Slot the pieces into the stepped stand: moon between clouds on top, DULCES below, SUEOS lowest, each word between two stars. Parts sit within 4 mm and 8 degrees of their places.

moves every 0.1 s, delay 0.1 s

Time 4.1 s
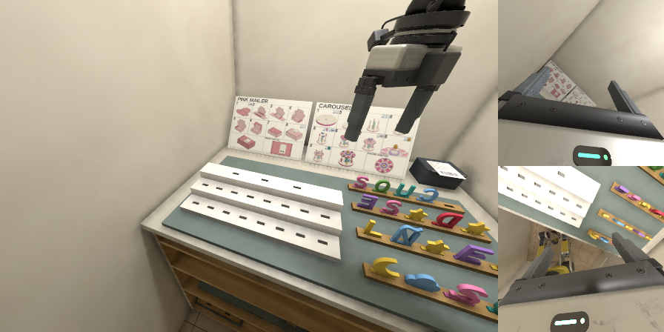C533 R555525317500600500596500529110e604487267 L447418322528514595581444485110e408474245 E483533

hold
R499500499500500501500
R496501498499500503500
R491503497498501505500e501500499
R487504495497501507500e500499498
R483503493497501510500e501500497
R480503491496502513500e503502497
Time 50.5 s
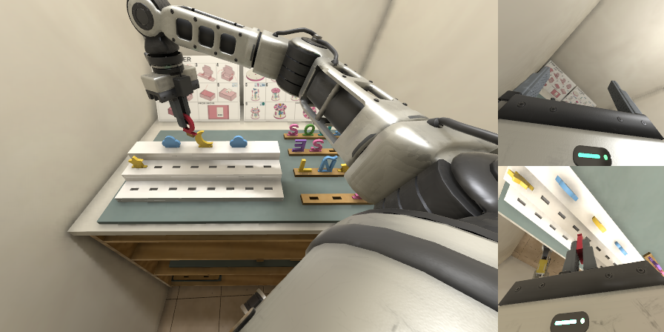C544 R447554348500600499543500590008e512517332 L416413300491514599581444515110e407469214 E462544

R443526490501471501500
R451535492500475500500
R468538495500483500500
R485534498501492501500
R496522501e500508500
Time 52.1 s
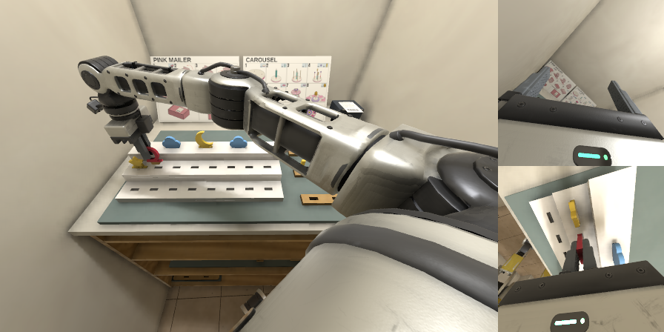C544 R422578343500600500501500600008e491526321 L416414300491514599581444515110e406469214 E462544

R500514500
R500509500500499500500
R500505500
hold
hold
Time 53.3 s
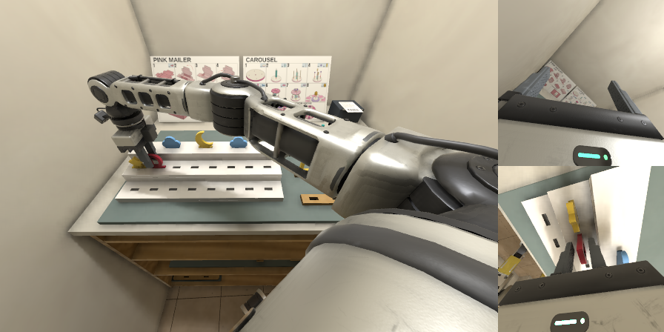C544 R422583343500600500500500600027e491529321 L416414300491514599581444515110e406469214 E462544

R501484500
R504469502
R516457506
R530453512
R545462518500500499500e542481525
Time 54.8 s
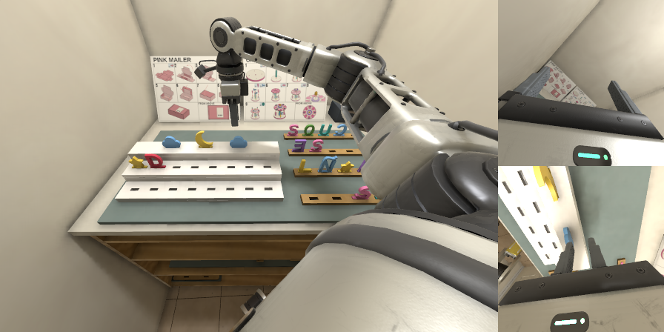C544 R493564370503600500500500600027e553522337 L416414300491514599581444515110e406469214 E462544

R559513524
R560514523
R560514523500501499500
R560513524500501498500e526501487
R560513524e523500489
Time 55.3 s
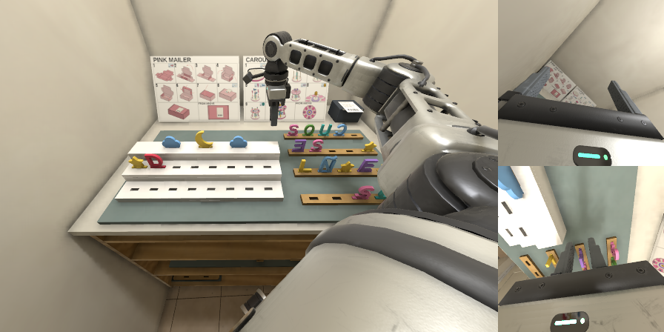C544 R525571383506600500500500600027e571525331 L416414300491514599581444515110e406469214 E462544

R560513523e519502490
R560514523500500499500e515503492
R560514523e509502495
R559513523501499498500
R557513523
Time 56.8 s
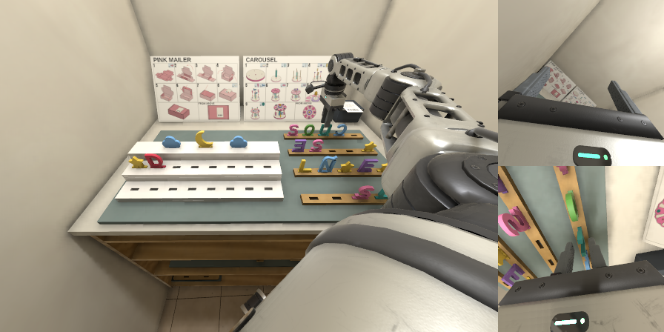C544 R576588402509600500500500600027e572530330 L416414300491514599581444515110e406469214 E462544

R500517500500500500472
R500508500
hold
hold
R500499500
R500486500
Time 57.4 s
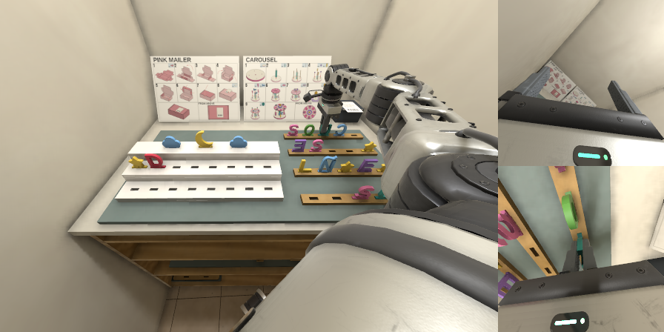C544 R576592402509600500500500600008e571531330 L416414300491514599581444515110e406469214 E462544

R500470500
R499452500
R496443498
R482446492
R467455486e509485493
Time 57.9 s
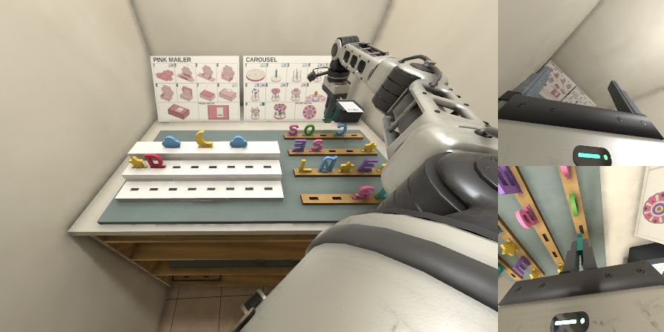C544 R573568401508600500500500600008e573523330 L416414300491514599581444515110e406469214 E462544

R454466480
R447476477
R443484475
R442489475
R442492475
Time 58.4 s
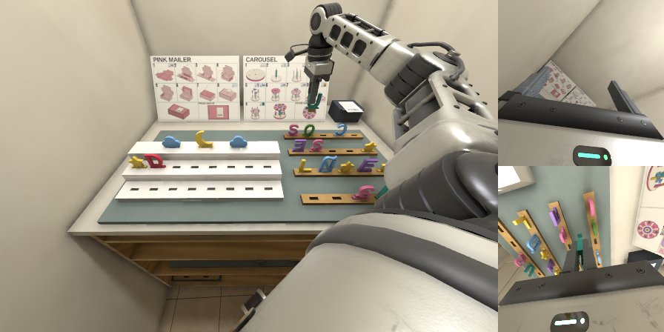C544 R546555389509600500500500600008e575521329 L416414300491514599581444515110e406469214 E462544

R441492475e485495507
R441492475e481493508
R441492475500500500500
R441493475
R442493475e471488508
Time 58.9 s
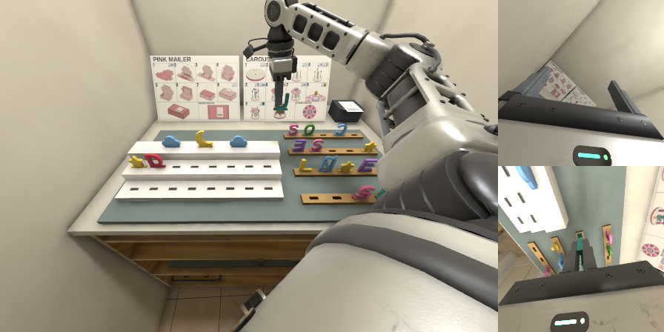C544 R514551376509600500500500600008e563518333 L416413300491514599581444515110e407469214 E462544

R442493475e467482507
R442493475e464481505
R441495475e460485504
R442496475e459485501
R442499476e455488499
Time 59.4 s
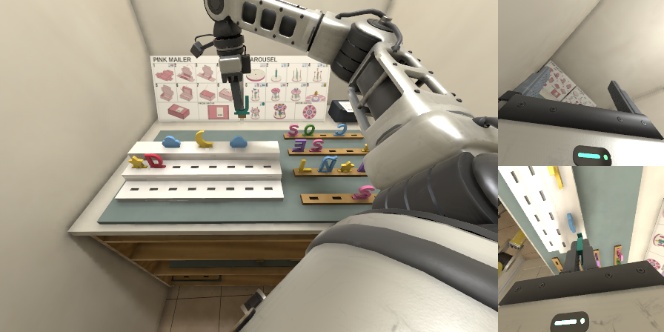C544 R483548363509600500500500600008e543509336 L416414300491514599581444515110e407469214 E462544

R442501476e452493497
R442505475e450499495
R443509475e451500491
R445517476
R447525478
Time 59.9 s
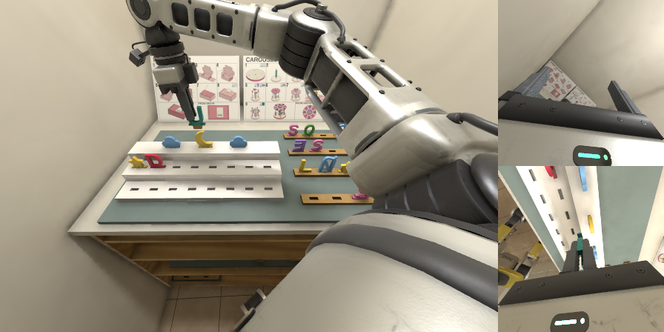C544 R452552350509600500500500600008e516508332 L416414300491514599581444515110e407469214 E462544

R455535482
R466542486
R480541492
R491534496
R497521499
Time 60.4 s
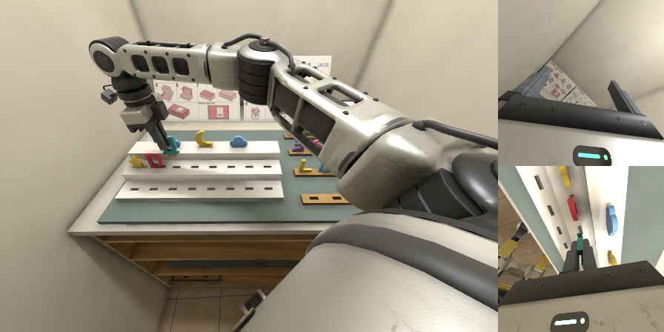C544 R437572343509600500500500600008e502518328 L416414300491514599581444515110e407469214 E462544

R500510500
R500503500e501498500
hold
R500500500
R500501500
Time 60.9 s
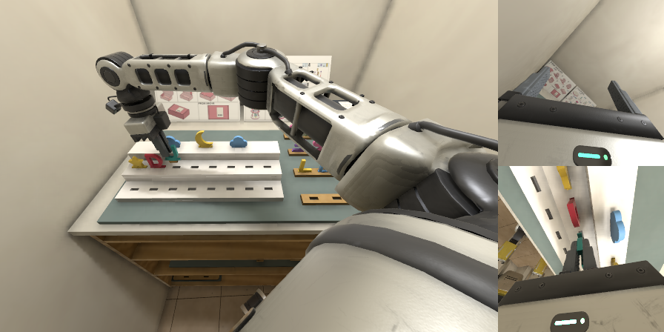C544 R436574343509600500500500600008e502519328 L416414300491514599581444515110e407469214 E462544

hold
hold
hold
R500508500
R501517500
R501519500
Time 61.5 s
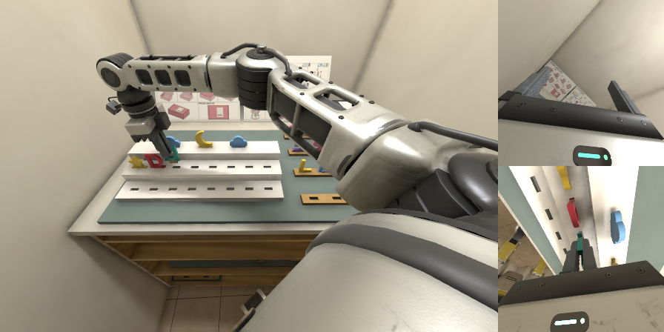C544 R436577343509600500500500600008e502521328 L416414300491514599581444515110e407469214 E462544

R500514501
R500508500
R500504500
R500502500
hold
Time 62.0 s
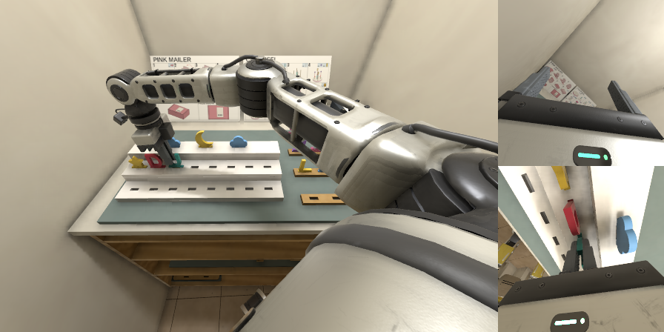C544 R437582343509600500500500600008e502523329 L416414300491514599581444515110e407469214 E462544

hold
R500500500500500500520
hold
hold
hold
R501493500
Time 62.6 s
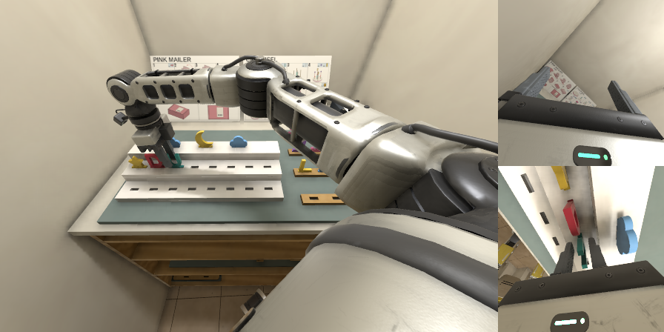C544 R437582343509600500500500600028e502523329 L416414300491514599581444515110e407469214 E462544

R502479500
R514469501
R533467501500500501500e537479515
R550475503
R559486503499500501500
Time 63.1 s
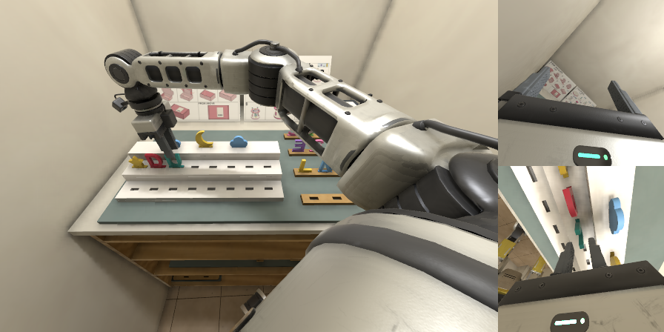C544 R446570344508600501500499600028e517515334 L415413300491514599581444515110e407469214 E462544

R562496503499500501500
R563502502500500501500
R563506502500500501500e566503501
R562508503499500501500
R562509503499500501500
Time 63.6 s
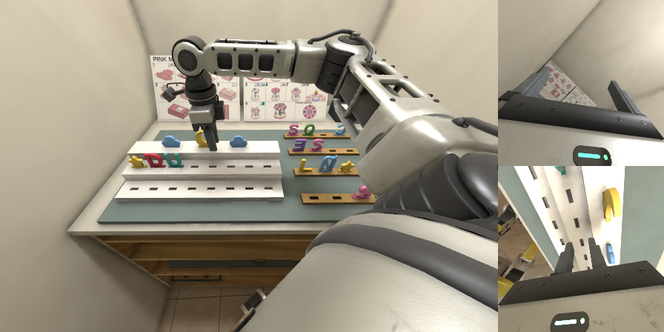C544 R479569345505600501500499600028e551517336 L416413300492514599581444515110e407469214 E462544

R562510502500500501500
R562510502500500501500
R562509503
R562509503499500501500
R562509503
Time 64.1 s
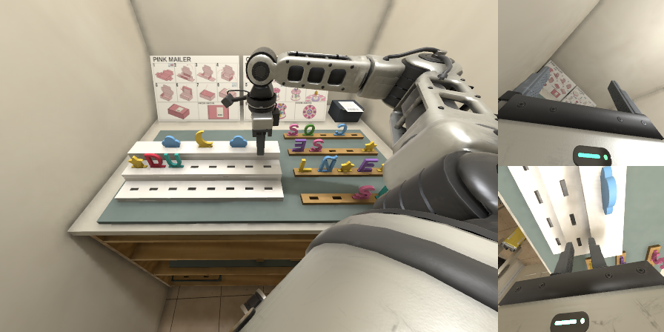C544 R512574346502600500500500600028e583523324 L416413300492514599581444515110e407469214 E462544

R560510502500500501500
R556511502500500501500
R544513502
R528514502
R514512501
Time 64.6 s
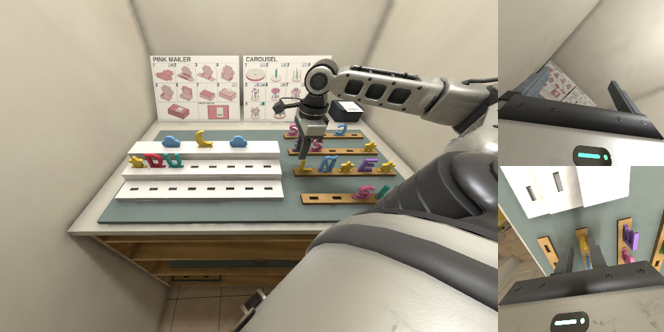C544 R540580347500600500500500600028e600527306 L416413300492514599581444515110e407469214 E462544

hold
hold
hold
R499513500
R499526500
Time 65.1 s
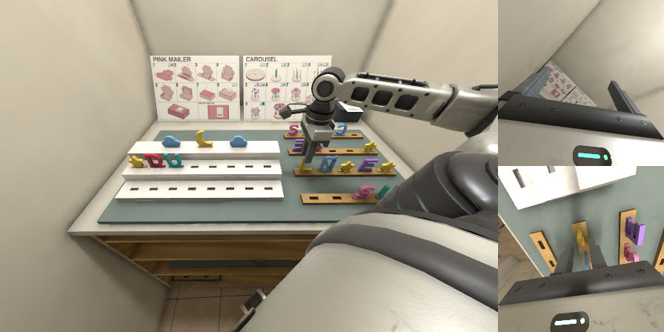C544 R542583347500600500500500600028e600527305 L416413300491514599581444515110e407469214 E462544

R500525500
R500517500500500501472
R500508499
hold
hold
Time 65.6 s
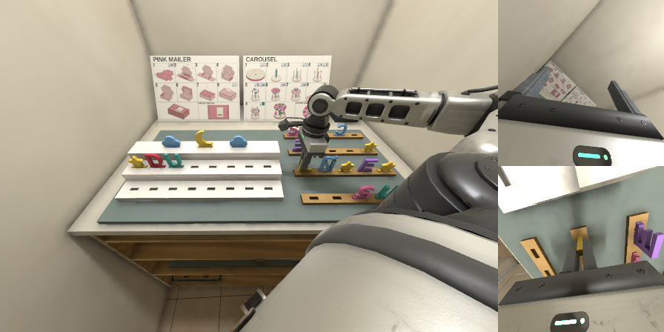C544 R542592347500600500500500600008e600527306 L416413300491514599581444515110e407469214 E462544

R500499500
R500488500
R500472500
R499455500
R496446500
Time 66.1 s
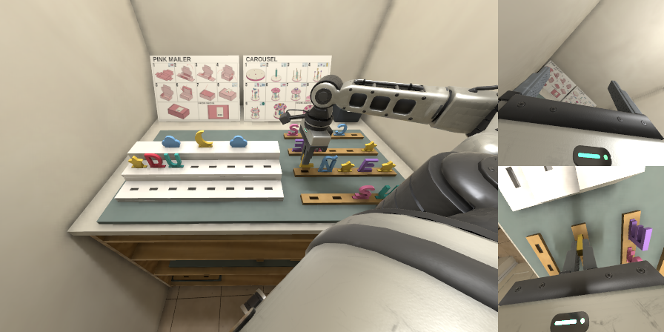C544 R542581347499600500500500600008e601527305 L416413300491514599581444515110e407469214 E462544

R482449499
R465458498
R450473498500500499500
R442487498e460485537
R438496497e456482535
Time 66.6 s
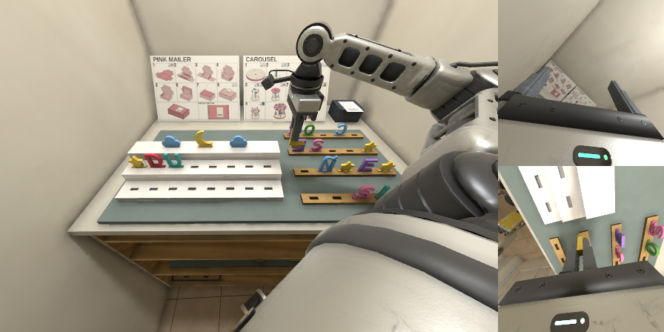C544 R522563346501600500500500600008e587523320 L416414300491514599581444515110e406469214 E462544

R438500497
R439503497
R439504497
R439505497
R438505497
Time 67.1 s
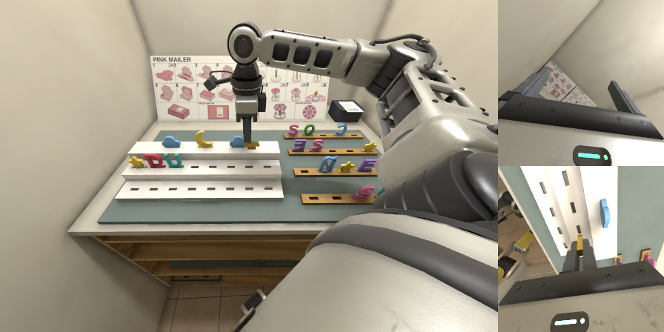C544 R489564345501600500500500600008e560517334 L416414300491514599581444515110e407469214 E462544

R439505497
R439506497e443496505
R441509498e444497500
R445512498
R459517499
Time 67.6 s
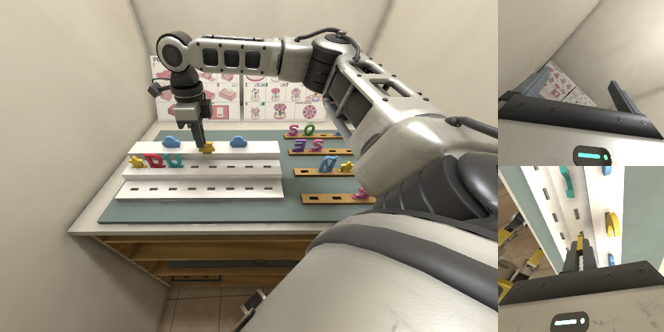C544 R457567343501600499500501600008e529516337 L416413300491514599581444515110e407469214 E462544

R475519500
R490515501
R498508501
R500504500
R500502500
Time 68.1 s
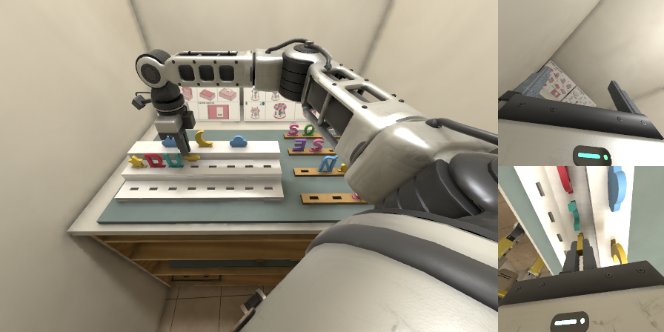C544 R451574343500600500500500600008e522519336 L416413300491514599581444515110e407469214 E462544

R500501500
R500501500
hold
hold
hold
R500509500
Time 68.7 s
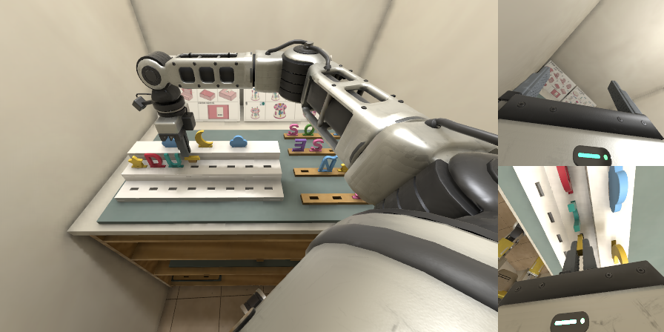C544 R451574343500600500500500600008e522519336 L416413300491514599581444515110e407469214 E462544

R500517500
R500518500
R500514500
R500509500
R500505500
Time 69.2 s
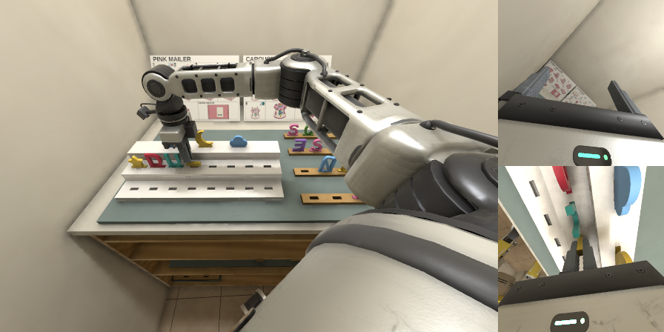C544 R451582343500600500500500600008e522523336 L416413300491514599581444515110e407469214 E462544

hold
hold
R500501500500500500520
hold
hold
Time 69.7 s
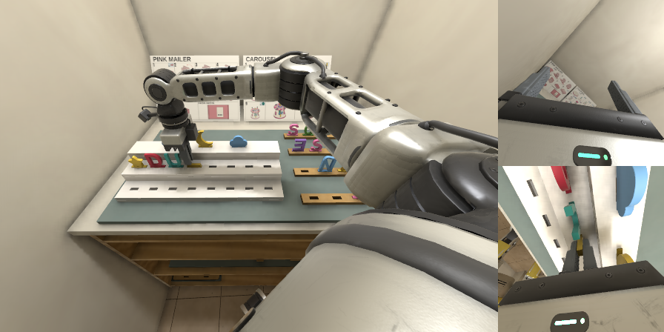C544 R451582343500600500500500600028e522523336 L416413300491514599581444515110e407469214 E462544

hold
R500497500
R501485500500501500500
R503470502500503501500e505483500
R514458506500509501500
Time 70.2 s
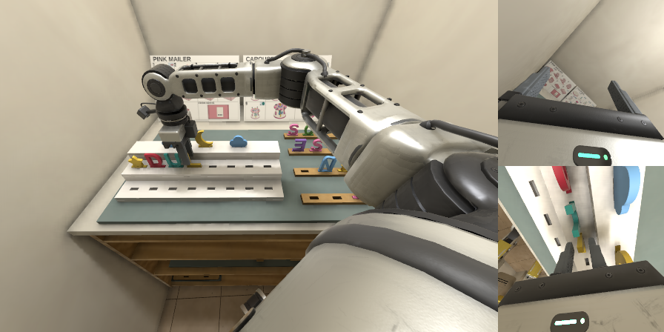C544 R451576343500600500502500600028e523520336 L416413300491514599581444515110e407469214 E462544

R527454512500517502500
R541462517501525503500
R550474521501531504500
R555485524502535504500e556496498
R557493525502536504500e556500494
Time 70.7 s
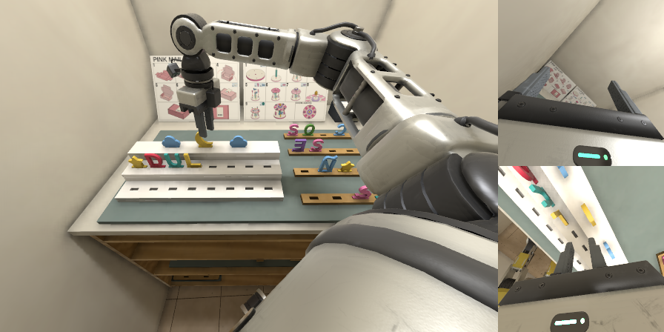C544 R473559353494600504547500588028e546514337 L416413300492514599581444515110e407469214 E462544

R558500525503536504500e555505490
R558503526503536504500e551508487
R558506526504536503500e547508484
R559508526504536502500
R559510525504536501500
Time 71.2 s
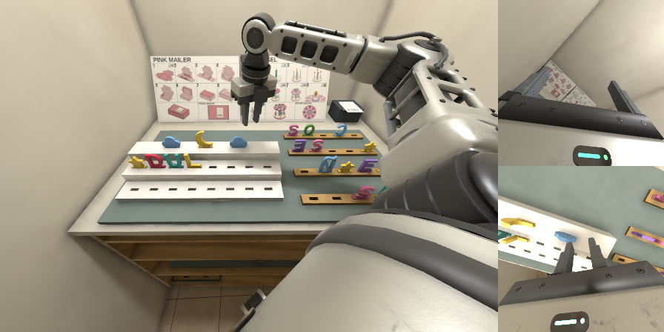C544 R504561366493599515592500539028e573518329 L415414300491514599581444515110e406469214 E462544

R559511525505536501500
R558513525505536500500
R559513525505535499500
R559513525505535499500
R560513524505536498500
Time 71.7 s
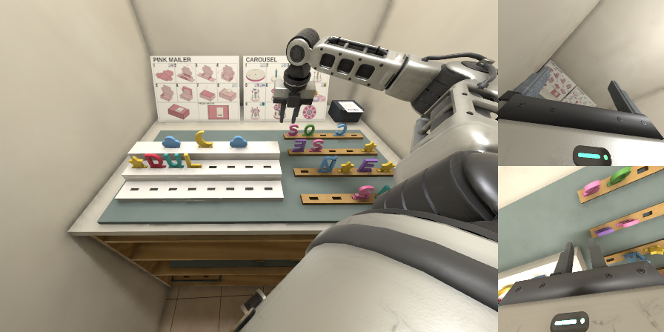C544 R536568379506597524597500474028e587523320 L416414300492514599581444515110e406469214 E462544

R560514523505536497500
R560514523504535497500
R560513523504535497500
R560513522504535496500
R559513521503535495500
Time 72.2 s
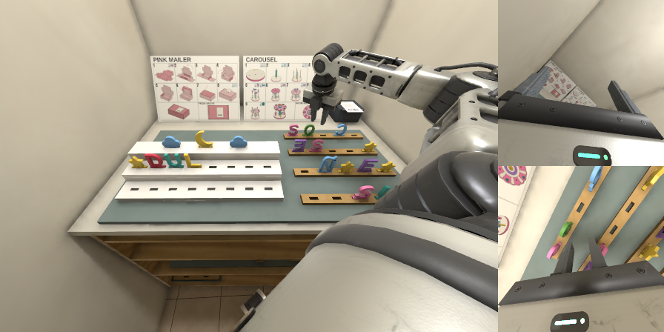C544 R569575391527594520560500420028e590525318 L416414300491514599581444515110e406469214 E462544

R557513521503535495500e485497513 Le500501500
R552512519502532496500
R546509517502528496500
R537508514501522496500
R527506511500516497500
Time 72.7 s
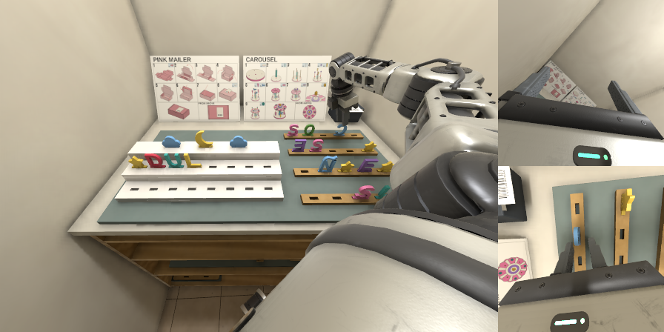C544 R596581400541591503509500400028e578525327 L416414300491514599581444515110e406469214 E462544

R515503506500510499500
R504501503
R500500501
hold
hold
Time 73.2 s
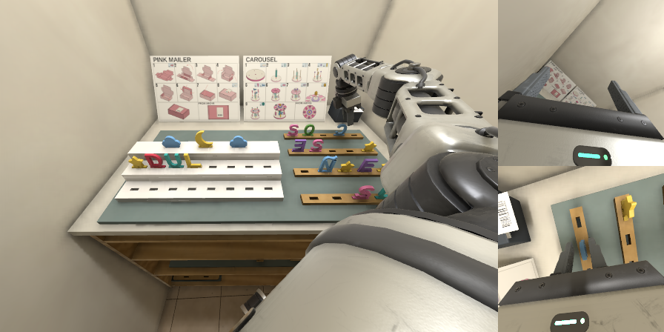C544 R600582402542591500500500400028e572526330 L416414300491514599581444515110e407469214 E462544

R499508501
R500521501
R499526500
R500521500500500500472
R499511500
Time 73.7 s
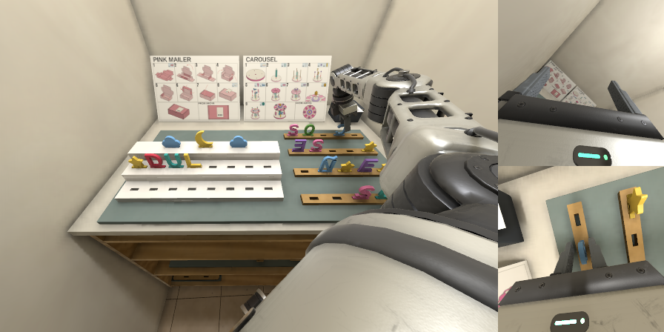C544 R600591402542591500500500400011e570530331 L416414300491514599581444515110e406469214 E462544

R500504500
hold
hold
R500494500
R500480500
R500460500
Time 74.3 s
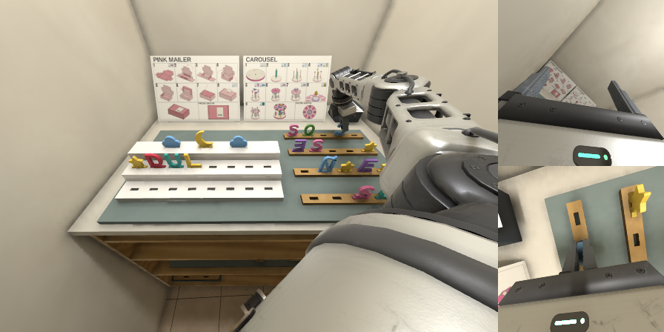C544 R599587402542591500500500400009e571529330 L416414300491514599581444515110e406469214 E462544

R499444499500499500500
R492447497500494500500
R482461493500488499500
R476471490500483499500e527490482
R468476488500478500500e525494483
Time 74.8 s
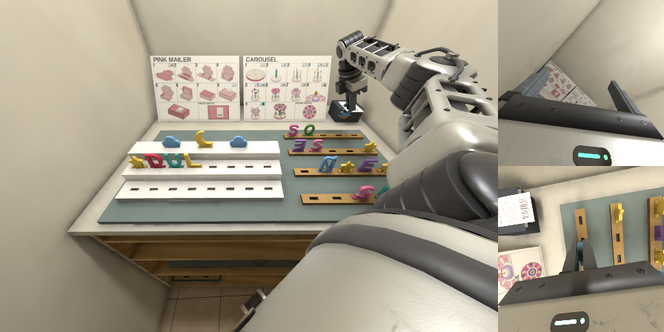C544 R593564400542590507516500401009e581521325 L416414300491514599581444515110e407469214 E462544

R459481484499472500500e524502482
R451486481499467500500
R445490479499463500500
R441492477500461501500
R439494476499460501500
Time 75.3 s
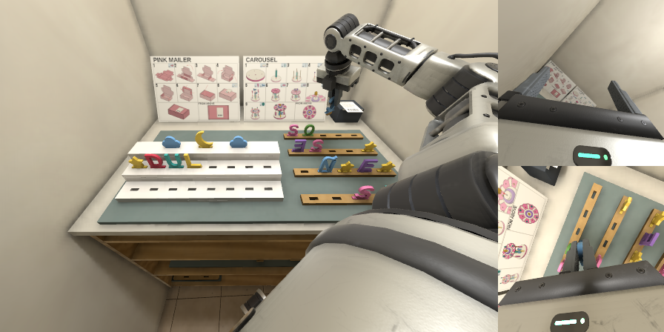C544 R567557390531590530570500428009e591523316 L416414300491514599581444515110e406469214 E462544

R438495476499459500500
R437496476499459500500
R437496475499459501500
R437496474499459501500
R437495473500458500500
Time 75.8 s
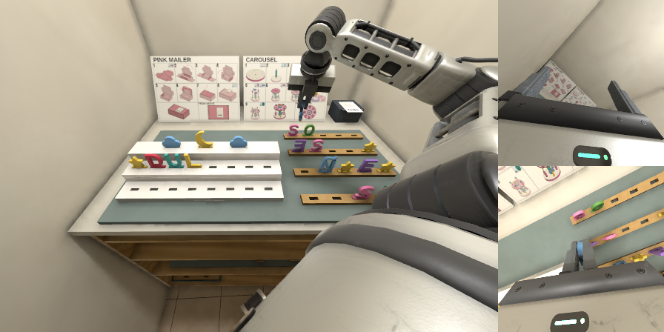C544 R534554377502591542600500495009e591523316 L416414300491514599581444515110e406469214 E462544

R436496473500458500500
R437497472499459501500e485489511
R437499472499459501500
R438499471500459501500
R439503470499460500500
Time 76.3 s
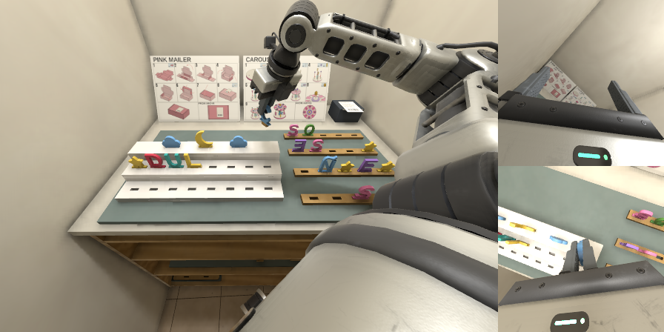C544 R500552362473591532576500565009e583518323 L416414300491514599581444515110e407469214 E462544

R440506470499460500500
R441512471500460501500
R444519472500462501500e464496517
R451529475500467500500
R462536480500473500500
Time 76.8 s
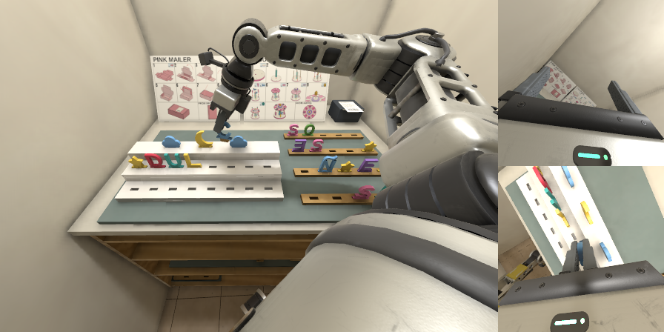C544 R470560347459591507516500599009e564515333 L416413300491514599581444515110e407469214 E462544

R477536488500484501500
R490530495500493501500
R498518499
R500508500
R500504501
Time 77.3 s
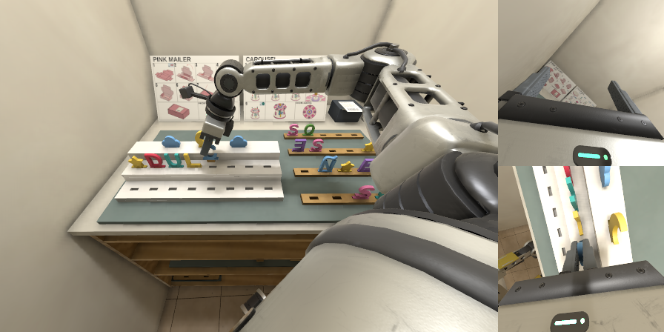C544 R464573343457591500500500600009e559520335 L416413300491514599581444515110e407469214 E462544

hold
R500501500
hold
R501500500
hold
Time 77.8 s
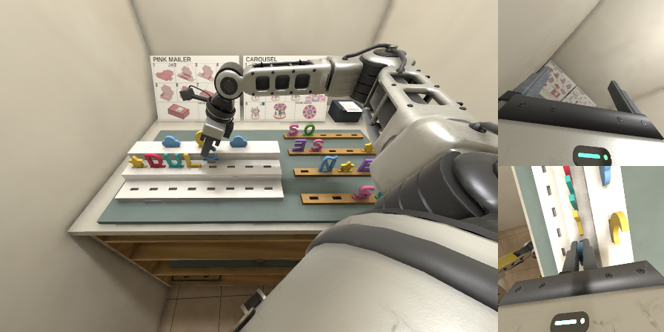C544 R464574343458591500500500600009e559520335 L416413300491514599581444515110e407469214 E462544

hold
hold
R499508500
R499516501
R500517501
R501514500
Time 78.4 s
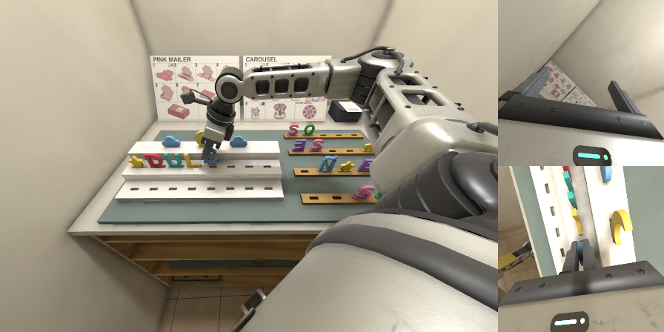C544 R464578343458591500500500600009e559522335 L416413300491514599581444515110e407469214 E462544

R500509500
R500507500e500499500
R500501500
hold
hold
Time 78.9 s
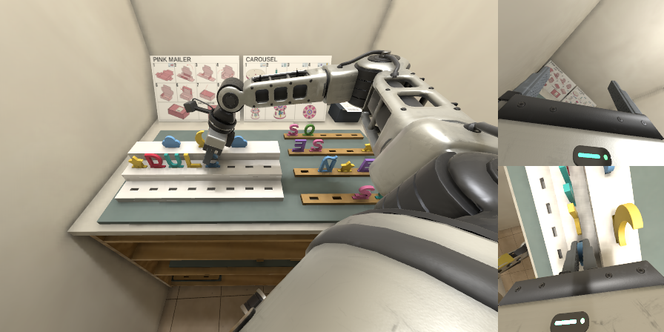C544 R464581343458591500500500600009e559522335 L416413300491514599581444515110e407469214 E462544

hold
R500500500500500500519
hold
hold
hold
R500492500
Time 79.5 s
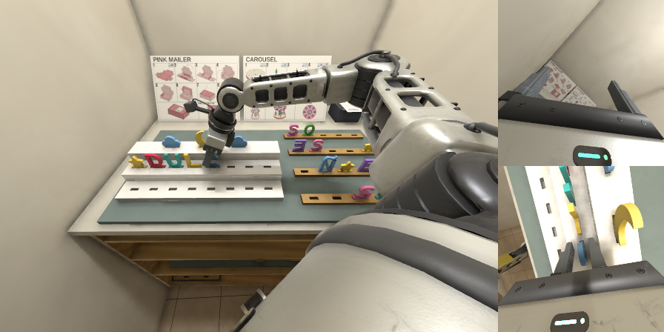C544 R464581343458591500500500600028e559522335 L416413300491514599581444515110e407469214 E462544

R501478501500501500500
R508465505500509499500
R520458510499522497500
R530463514499532495500
R536477517498538494500e518487492
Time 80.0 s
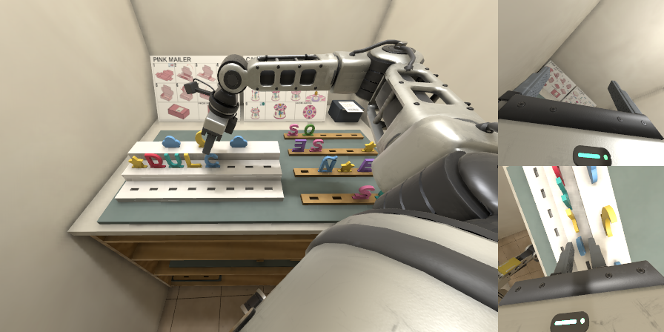C544 R470566346461592508522500598028e564517333 L416413300491514599581444515110e407469214 E462544

R538491518497541494500e515491493
R539499517497542495500e513497494
R540504516496542496500e513500494
R540507515495543496500
R539509515495543497500
